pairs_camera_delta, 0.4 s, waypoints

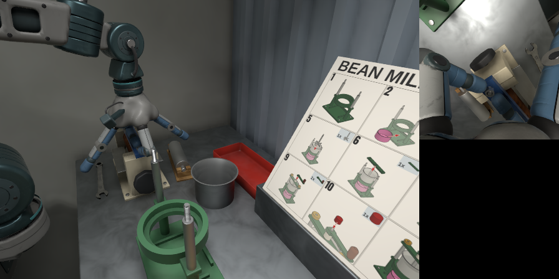R -168 39 600, 2 88 48, -57 -39 73, 18, tips 0 -18 127, 124 0 138, 0 18 127, -124 0 138. Base. Camera 431, -2 -88 -48

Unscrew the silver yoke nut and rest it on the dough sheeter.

position x=+0 y=+0 z=+0 rotation rx=+0.7 ry=+45.9 rz=+25.3 grip=-4 thumb thumb_x=+0 thumb_y=+3 thumb_z=+0 index index_x=+0 index_y=+0 index_z=-1 middle middle_x=+0 middle_y=-3 middle_z=+0 ring ring_x=+0 ring_y=+0 ring_z=+0 | base forward=+0 left=+0 turn_left=+0.0
